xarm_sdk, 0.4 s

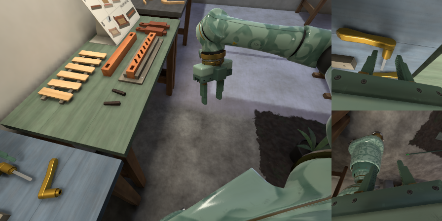R 402 -330 113, -37 4 -93, -7 -100 -1, 48. L 515 338 34, -28 -27 -92, 69 -73 0, 42. Base. Camera 171 -34 494, 53 -28 -80, -46 -89 0
right.set_servo_cartesian([401.8, -329.7, 112.8, -179.3, 22.1, -3.8])
right.set_gripper_position(370)
left.set_servo_cartesian([515.3, 338.4, 34.0, 179.7, 22.5, 43.2])
left.set_gripper_position(323)
base.move(0.0, 0.0, 0.0)

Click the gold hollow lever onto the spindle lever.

left.set_servo_cartesian([514.3, 337.7, 17.0, 179.5, 22.0, 43.2])
